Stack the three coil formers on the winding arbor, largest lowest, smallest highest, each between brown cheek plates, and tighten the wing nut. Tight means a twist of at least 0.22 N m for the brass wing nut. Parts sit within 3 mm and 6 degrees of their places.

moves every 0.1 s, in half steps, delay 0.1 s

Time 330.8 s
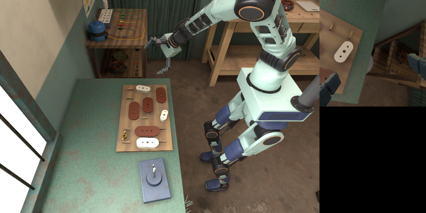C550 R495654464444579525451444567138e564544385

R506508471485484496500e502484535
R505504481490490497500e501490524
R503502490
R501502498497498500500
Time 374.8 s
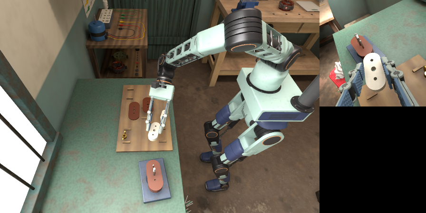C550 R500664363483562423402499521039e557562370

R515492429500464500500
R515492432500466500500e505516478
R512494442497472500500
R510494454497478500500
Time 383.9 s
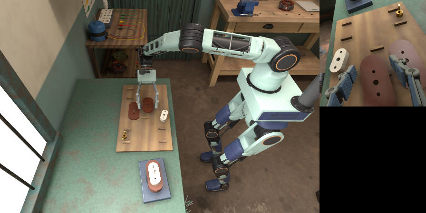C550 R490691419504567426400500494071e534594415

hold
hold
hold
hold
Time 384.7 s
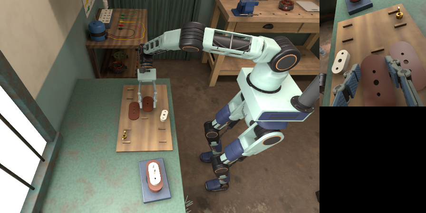C550 R490688419504568426400500494056e534592415

R504434470501498498500
R509432448501496498500e516446446
R513448425504496498500
R517468410504494498500
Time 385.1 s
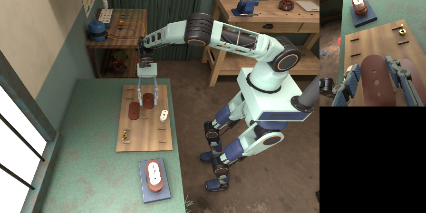C550 R491674410505568427400500493056e537581407

R520480404504494498500
R518486403504494498500
R518488400504494498500e532472430
R519488399506494499500e536474428
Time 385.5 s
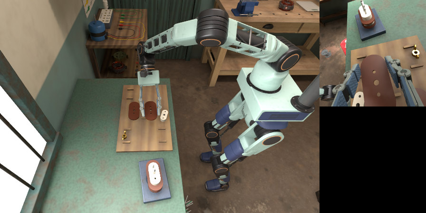C550 R495669388509571430401501489056e543571391

R518488403504496501500e540474437
R519488402503496500500
R521488400504494498500
R519488402506494499500
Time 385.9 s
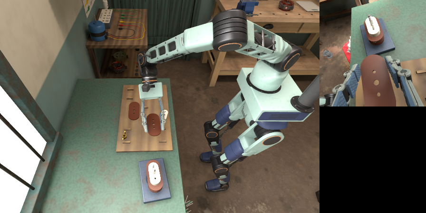C550 R499667366511573433401502486056e551566377

R518488403504496501500e542484449
R517488408504496501500e540488452
R515490422503496500500e532490464
R511494439503498500500e523494475
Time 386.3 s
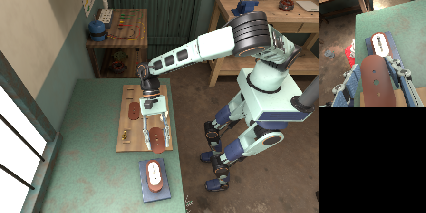C550 R503664345514576436402503482056e560562366

R508496460500498500500e517498483
R505496475e510498491
R500498490500500500500
hold
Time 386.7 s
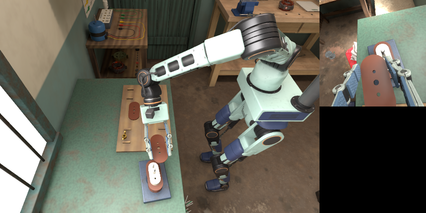C550 R504663337514576436402503481056e564561362

R500500500
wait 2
R498500493
R496500483
R496500468
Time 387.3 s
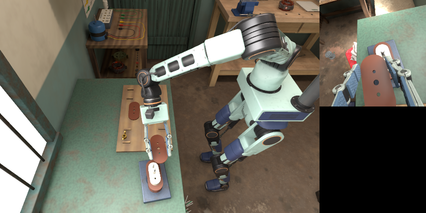C550 R504663336514576437402503481056e564561362

R491502454
R489502441
R487502437
R489506447
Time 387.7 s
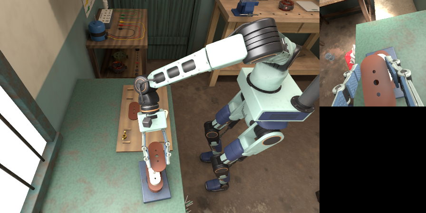C550 R502663327515576437402503481056e565563359

R492510462
R497512479
R498512493
R500512500500500500500
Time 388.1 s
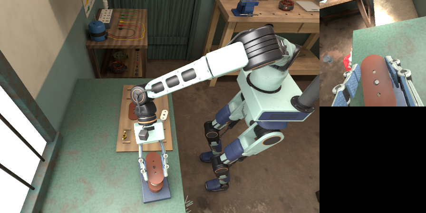C550 R500665318515576437402503481056e565567357

R502510501
R502508501
R500506500
hold
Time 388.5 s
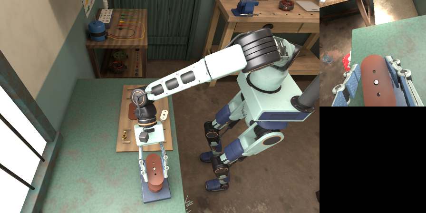C550 R500668318515576437402503481056e564568357

hold
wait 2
R500504500
R500508500
R500512500
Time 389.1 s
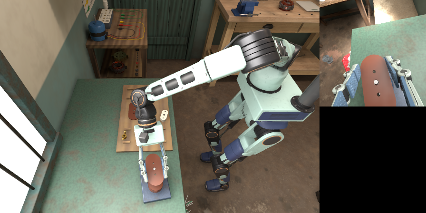C550 R500668317515576437402503481056e564568357

R500514500
R500518500499500502500e497514495
R502522501
R502522501
